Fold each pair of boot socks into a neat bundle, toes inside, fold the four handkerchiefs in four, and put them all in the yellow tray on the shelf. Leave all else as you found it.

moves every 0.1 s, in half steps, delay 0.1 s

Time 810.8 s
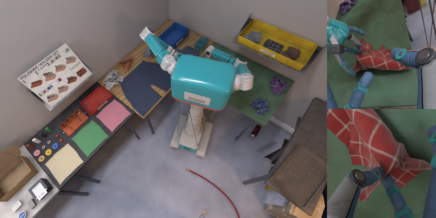C563 R584857543500600500577500564000t500496624i575500622m500507624r425500622e635799493 L536831536581542460465481408036t500525623i596500608m500475623r407500612e452750544

R501468497
R501468497
R503468496
R503470496
R503474496
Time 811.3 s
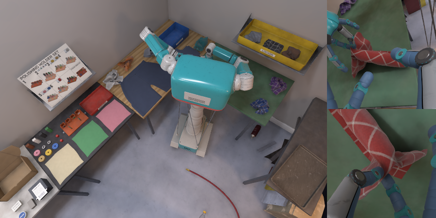C563 R584850543500600500577500564000t500496624i575500622m500507624r425500622e637797494 L536831536581542460465481408036t500525623i596500608m500475623r407500612e452750544

R501478497
R499484498
R499490498
hold
hold
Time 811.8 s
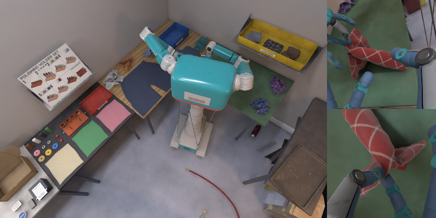C563 R584846543500600500577500564000t500496624i575500622m500507624r425500622e638795495 L536831536581542460465481408036t500525623i596500608m500475623r407500612e452750544

hold
hold
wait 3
R501492497
R503484496
R504472496
